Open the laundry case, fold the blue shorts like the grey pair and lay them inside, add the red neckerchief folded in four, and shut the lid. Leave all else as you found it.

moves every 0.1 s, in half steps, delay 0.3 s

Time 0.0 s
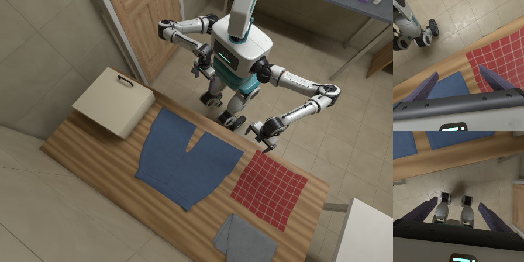C570 R508741414500600500438500578128e455685465 L581746319500600500563500422128e647679355

hold
R489496503499500502500
R474492506494500506500
R452486512490502513500
R428478517487502518500
R413472520484502521500e475482573
R403470521482502524500e481464590
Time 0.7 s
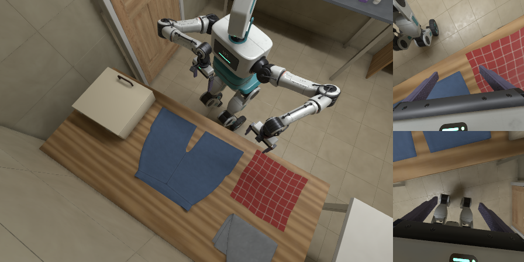C570 R503739416495600496438500578128e453684470 L581746319500600500563500422128e647679355

R401468525482502524500e485472592
R402466523482502524500e485490588
R402466523482502524500
R402466523482502524500
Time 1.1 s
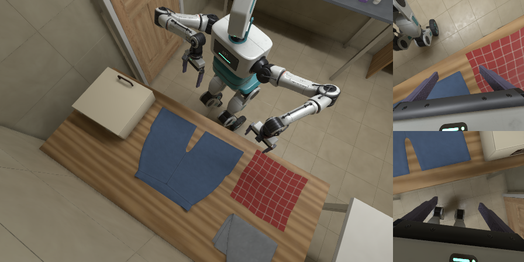C570 R483732421478596484439500579128e449679488 L581746319500600500563500422128e647679355

R401466525482502524500
R401466525481504526500
R402466523481504526500
R404464524484502525500
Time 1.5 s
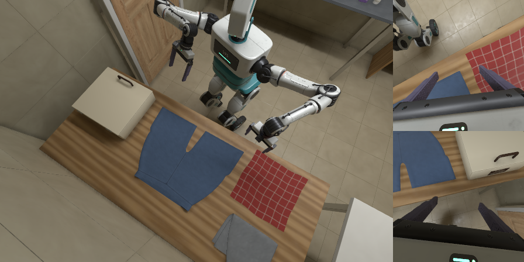C570 R464726426464589473440500580128e447680502 L581746319500600500563500422128e647679355

R407464523482502524500
R409466522483502522500
R425472520486502520500
R448480514489502515500
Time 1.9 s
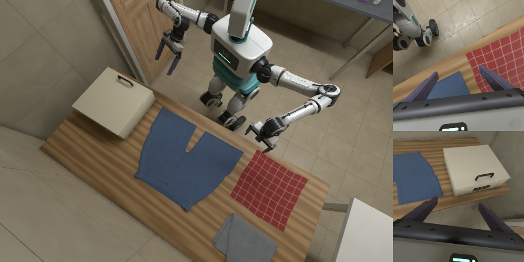C570 R443718431447576462441500581128e448686520 L581746319500600500563500422128e647679355

R471488507493502508500
hold
R497500501
hold
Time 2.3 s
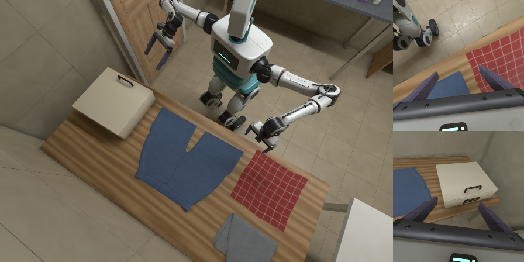C570 R429713435438565456442500582128e451692533 L581746319500600500563500422128e647679355

hold
B505500495
B516500481
R498502499 B531499463
R496504500 L494502499 B543498448
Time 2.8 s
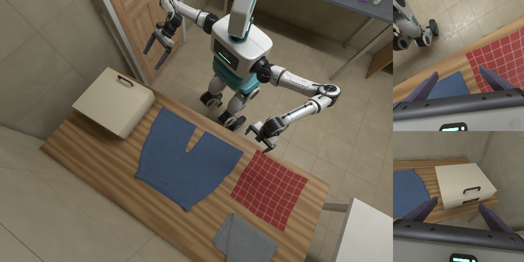C570 R428713436437564456443500582128e451693534 L581746319500600500563500422128e647679355

B550497440
R499502502500500500500 L497500501 B551497439
B546498445
L500500500 B536499457
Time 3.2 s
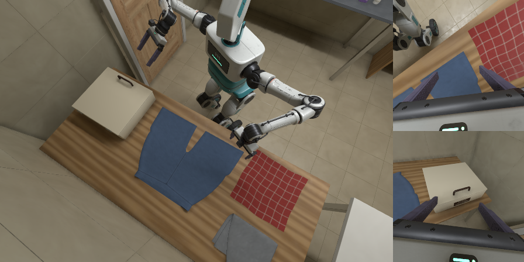C570 R414713445433564464453500588128e449693538 L551746310500600500553500415128e626679341

R503498499 B521499474
L504498500 B509499494
R504496497 L506498501 B511500514
B524501533
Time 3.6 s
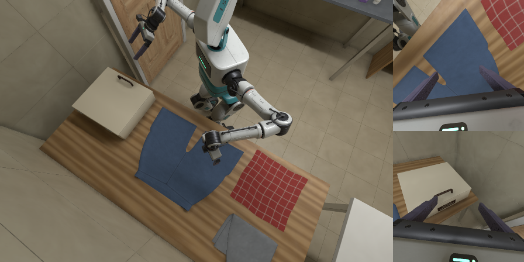C570 R397713458428565475467500594128e447693546 L513746304501600500539500408128e589679322

L497504496 B540502549
L497502496 B550502559
R499502497 L501500498 B553503562
R501500498 L503500499 B549503558
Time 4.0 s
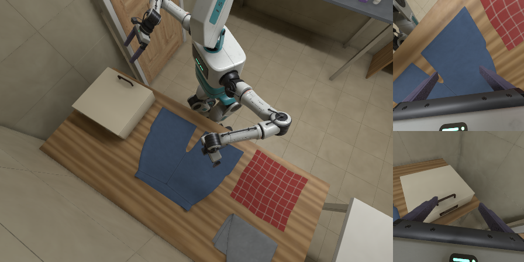C570 R391712446429564470461500592128e437693540 L515746299500600500545500411128e586679321

B540502547
B526501531
R502498505 L501498503 B511500513
L499498502
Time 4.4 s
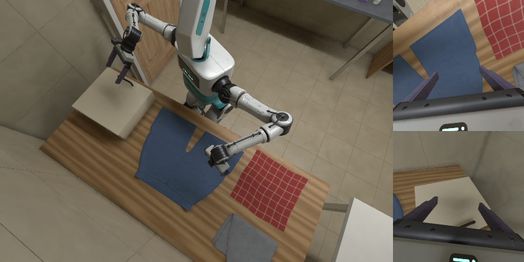C570 R372713405437565458444500583128e397693503 L523746286500600500561500421128e589679322

R502498505
hold
hold
hold
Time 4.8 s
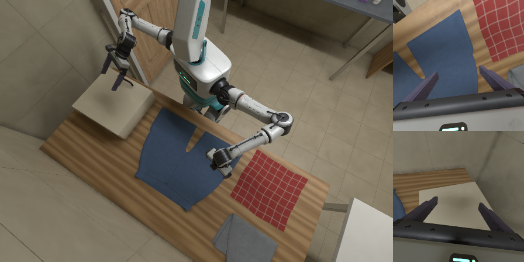C570 R371713401437564456443500582128e393693499 L524746285500600500563500422128e589679321

hold
R502502505497504496497
R501506510496508491491
R504510518493512487500
R504514525492516482482
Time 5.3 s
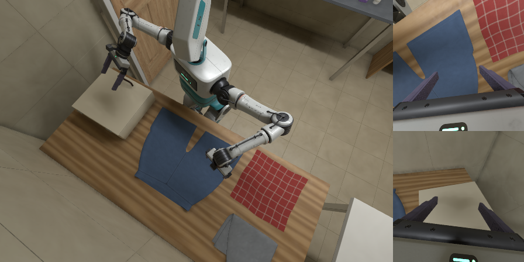C570 R371713401437564456443500582128e393693500 L524746285500600500563500422128e589679321

R507518529489520478500
R506518531487522474492
R506520533487524474500
R508520534487524474492
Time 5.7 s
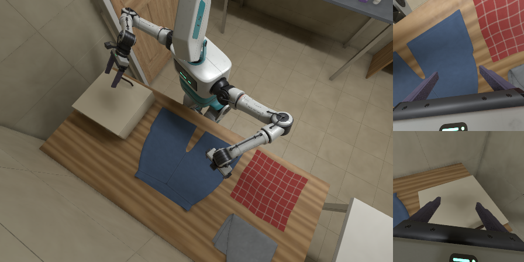C570 R371715406441569459452511587110e394694502 L524746284500600500563500422128e589679321

R509520533487524474500
R507518532487522474491
R506518533490522474500
R506520533490524474492
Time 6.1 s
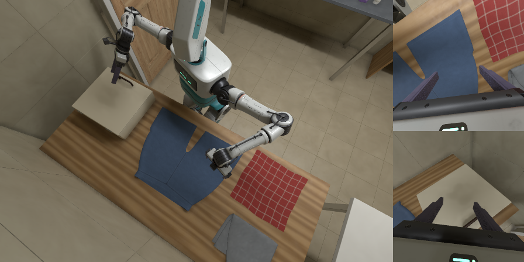C570 R373720413447575461472528592094e397696507 L524746284500600500563500422128e589679321

R507520532487524474500
R509518533487524474492
R509516533487524474500
R507518532487524474491
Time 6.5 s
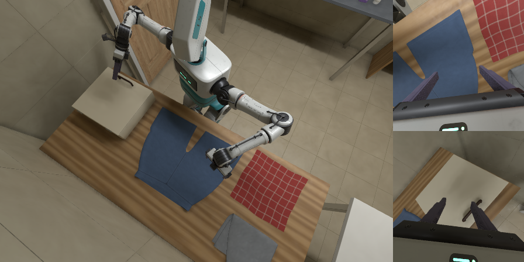C570 R375724420456581462496540591077e401699513 L524746284500600500563500422128e589679321

R507518532487522474500
R508518530489522475494
R507516529490522476500
R507514525491518479497
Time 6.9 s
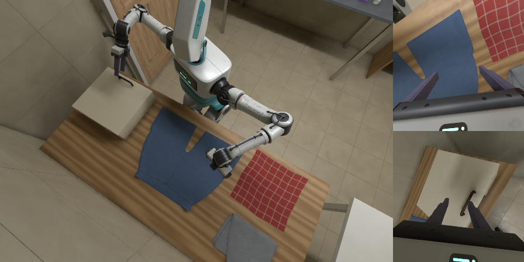C570 R377728427465585460520548585060e407702521 L524746284500600500563500422128e589679321

R506510517493514484500
R503506511494510490500
R501504507
hold
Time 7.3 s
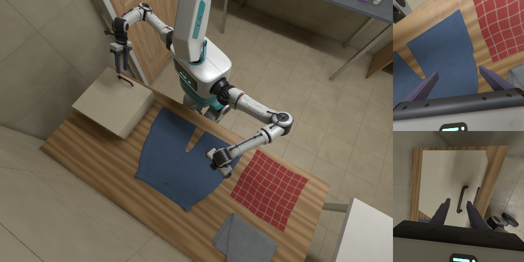C570 R379731433473586458540550577051e413705526 L524746284500600500563500422128e589679321

R500500500
hold
hold
L497502496499500502500
L492510491496500503500
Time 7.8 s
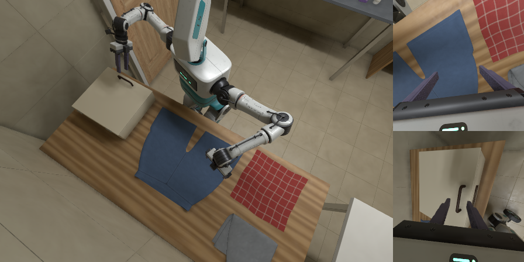C570 R379732434474587457544550574051e415705528 L524746284500600500563500422128e589679321

L482518483492500507500e502522492
L469526473487502511500e508534491
L458532465482504515500e503542486
L439536461479506520500e499552481
L418534458475508525500e493562475
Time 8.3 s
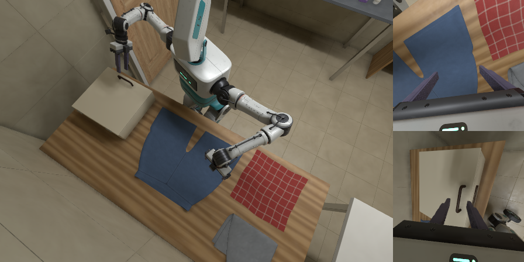C570 R379732434474586457544550574051e415705528 L522748283497600497563499422128e589682320

L394528461472512530500e486568472
L366514468469516535500e473566466
L340496483466522540500
L317474503463528546500e454566460
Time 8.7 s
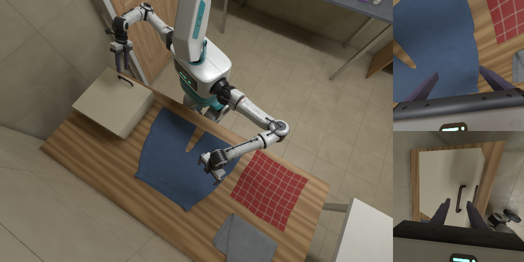C570 R379731434474586457544550574051e415705528 L509756275483597483560496420128e589693316

L309450525462532547500e442560460
L320432543463530546500e436544464
L337420557467528541500e430526465
L349412573468528540500e422512467
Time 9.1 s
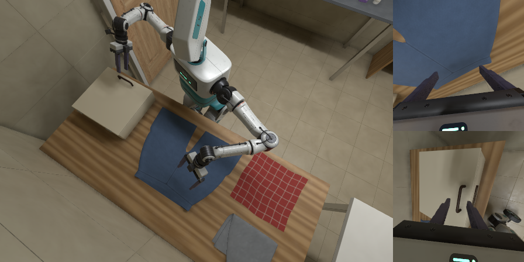C570 R379731434474587457544550574051e415705528 L475755271452581466548492413128e581708308

L357402591467532539500e418502470
L370396613468536537500e421490474
L385396630469538535500e420482478
L404400641468540532500e422470484
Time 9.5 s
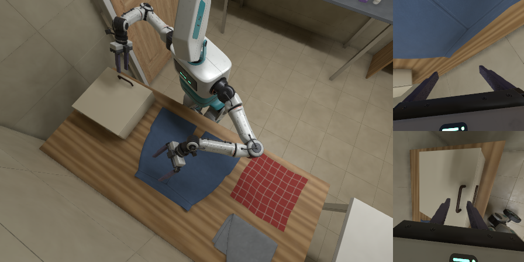C570 R379731434474586457544550574051e415705528 L439739284423552463532482407128e565715301

L425412649468540528500e429462488
L444426648470538524500e435458493
L462440641472538521500e440454501
L476456629474534518500e451458502
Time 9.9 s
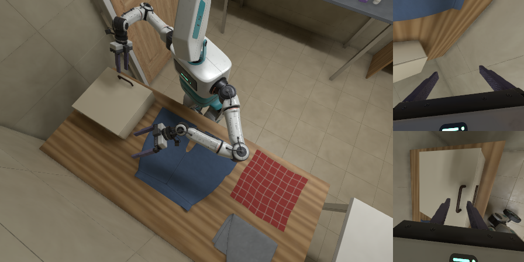C570 R379731434474587457544550574051e415705528 L414717312405522479512466407128e546711296

L487470612477530512500e459466504
L494480593482526508500e467468506
L499488571485520506500e475470507
L501494547488514505500e485478506
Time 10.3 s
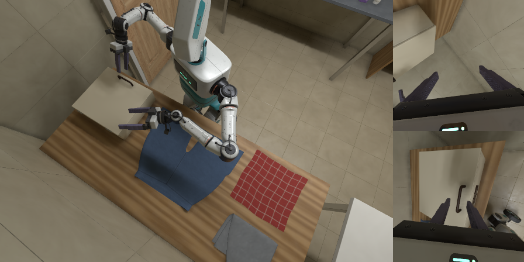C570 R379732434474587457544550574051e415705528 L405703346400503506493445417128e531700296

L501498526
hold
hold
R499504497500500500497
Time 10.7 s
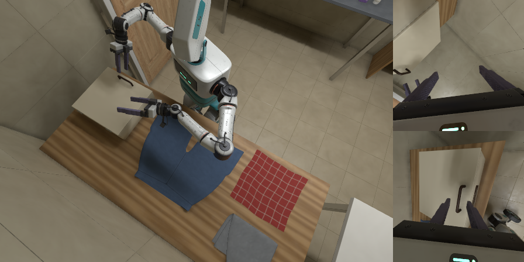C570 R379732434474587457544550574051e415705528 L405700359402500518486437424128e528696297

R497520489
R495536481
R491550474500500500497
R491556472500500500495
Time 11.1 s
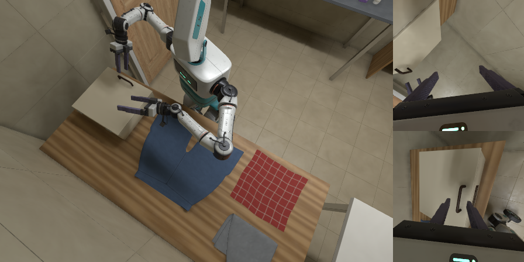C570 R379732434474586457544550574051e415705528 L405700360402500519485436424128e527695297

R492552473500500500497
R492544477
R496526486
hold
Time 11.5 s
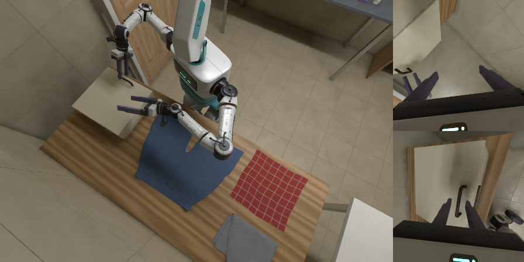C570 R377742428474587457544550575043e413705527 L405700360402500519485436424128e527696297

hold
R499498502498500499495
R500500500
R500500500500500500495
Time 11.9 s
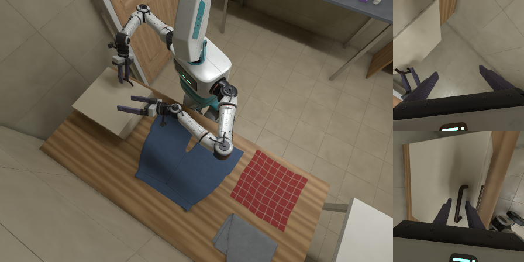C570 R376748425474587457544550575042e411705525 L405700360402500519486436424128e527696297

hold
R500500500500500500495
hold
R500500500500500500495
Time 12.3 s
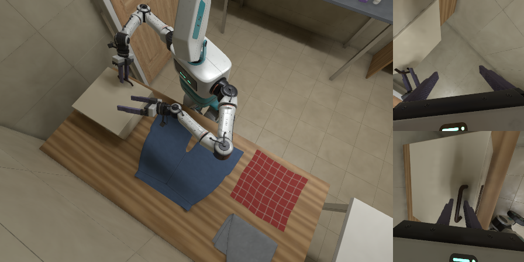C570 R376748425474586457544550574032e412705526 L405700360402500519486436424128e527696297

hold
R500500500500500500495
hold
R500500500500500500495
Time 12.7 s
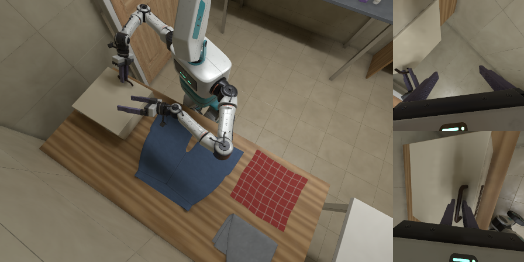C570 R376748425474586457544550574022e412705526 L405700360402500519486436424128e527696297

hold
R500500500500500500497
hold
R500500500500500500497
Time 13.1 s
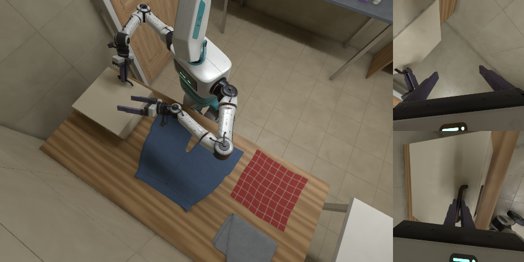C570 R376748425474587457544550574012e412705526 L405700360402500519486436424128e527696297

R500500500500500500497
R500500500500498500497
R500500500502498501497
R500500500502500501505
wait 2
R498492499
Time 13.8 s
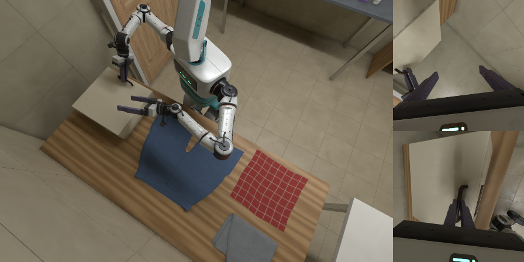C570 R376748425475587457545550574012e411705525 L405700360402500519486436424128e527696297

R499484497
R496468495
R495458493500498500500
R494454490
R492452489
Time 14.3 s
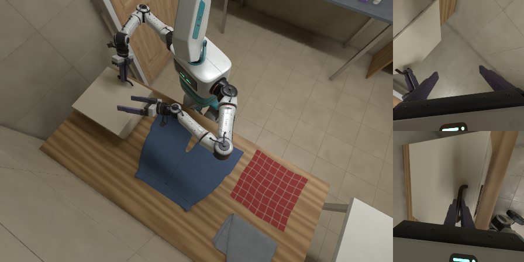C570 R376746425475587458545549574012e410705524 L405700360402500519485436424128e527696297

R492452486499498502500
R492452486502498501500e482482476
R491452483
R489452482
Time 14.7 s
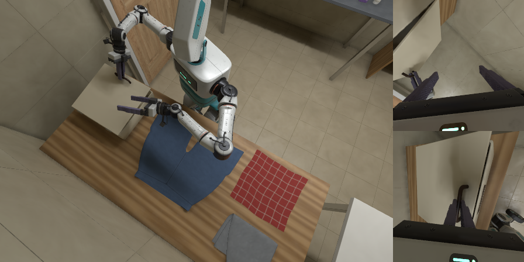C570 R375736424476588458546548575012e406703520 L405700360402500519486436424128e527696297

R489456482
R489460482499498502500
R491470483
R493480487
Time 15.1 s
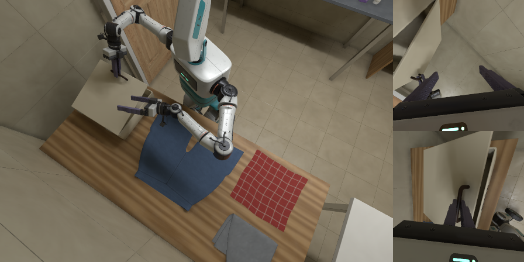C570 R374727421476588460546547576012e402700515 L405700360402500519486436424128e527695297

R495490493
R497496494500498500500
hold
L498500499
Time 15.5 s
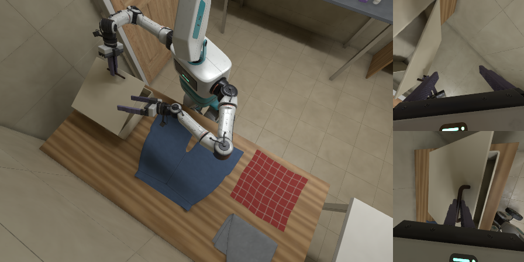C570 R372721419476589460546547576012e399697511 L405700360402500519486436424128e527696297

R496500495
R495494493
R493484487
R488470480
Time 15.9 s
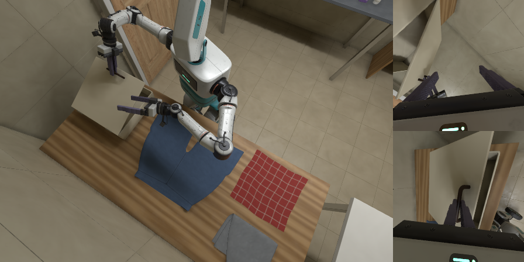C570 R372720419476589461546546576012e398697510 L405700360402500519486436424128e527695297

R483458472500498500500
R480450466
R478448462500498500500
R477448459
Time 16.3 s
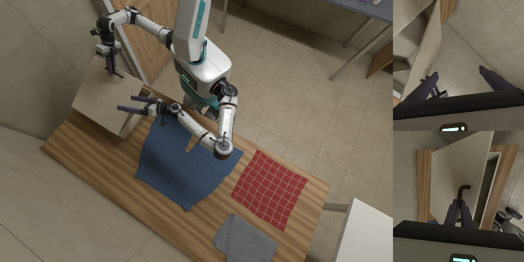C570 R371717417476589461546546576012e397695507 L405700360402500519486436424128e527695297

R476450457502498501500e489462446
R474454456
R474454453
R472458452500498500500
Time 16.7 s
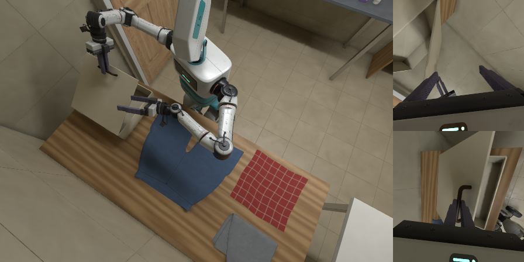C570 R366704409478590462547544576012e392687493 L405700360402500519486436424128e527695297

R471460449
R472466452502498501500
R474472456
R480480466
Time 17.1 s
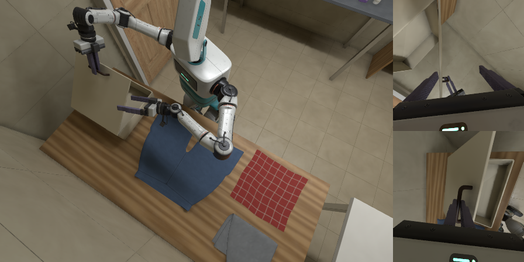C570 R362695402478590463547543577012e391681483 L405700360402500519486436424128e527695297

R486488476
R492496486
hold
hold
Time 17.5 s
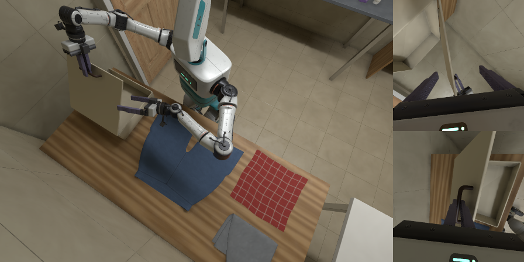C570 R357688393479591464548542578012e392675471 L405700360402500519486436424128e527695297

hold
L483502509500500500470
L466502520500500500460
L454502529499502502460
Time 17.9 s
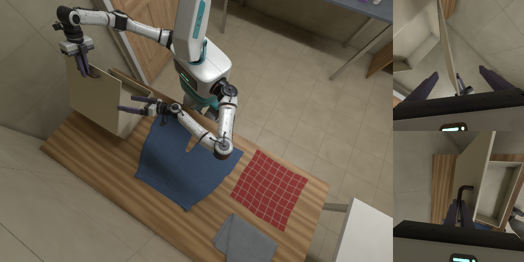C570 R356687392478591464547542577012e392674470 L405700360402500519486436424128e527695297

L448500531499500502460
L446500531500500500460e432488523
L446502531500500500460e435488525
L451500525498500499460e446496522
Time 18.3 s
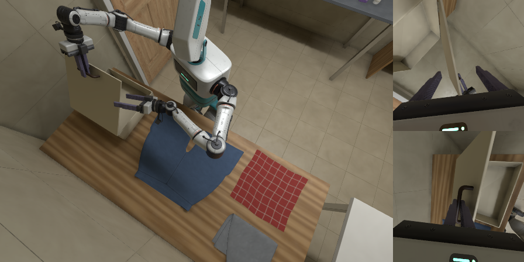C570 R356687392478591464547542577012e392674470 L398700365402499519486436425097e519696299

L460500521500500500460e457500519
L479500513500500500460e478496511
L494502503500500500480e494500503
Le500502500
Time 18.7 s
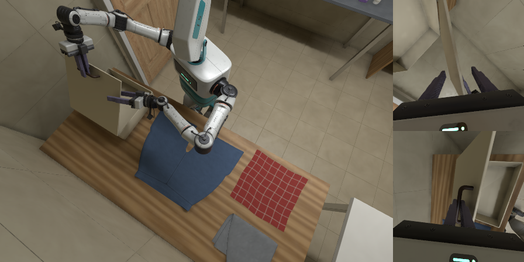C570 R356687392478591464547542577012e392674470 L387700371402500519486435425069e506695304

hold
hold
L500500500
hold
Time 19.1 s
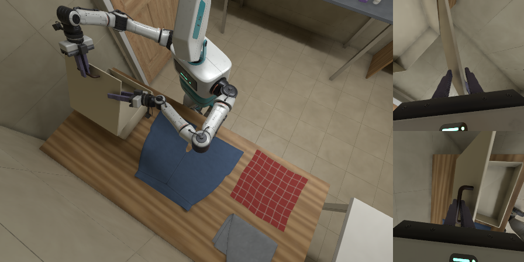C570 R356687392478591464547542577012e392675470 L385700373402500519486436425039e503695305

hold
R499504497500498500518
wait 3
R497492501
R499476502
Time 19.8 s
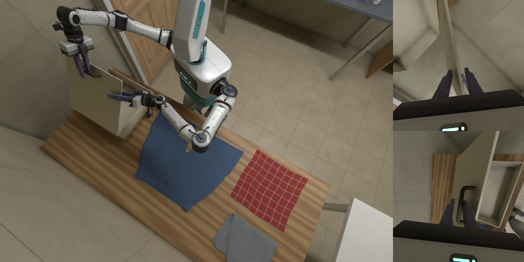C570 R356688392478591464547542578030e392675470 L385700373402500519486436425039e503694305

R504456509
R509438517
R512434523e524456495
R518446526e524456507
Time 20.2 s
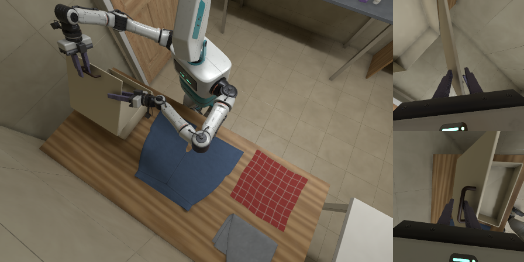C570 R356685392479591464547542578030e392674469 L385701373402500519486436425039e503694305

R519462531502500501503e519468522
R523478533e513480535
R528488541500500500505e510488547
R534492546e514490556
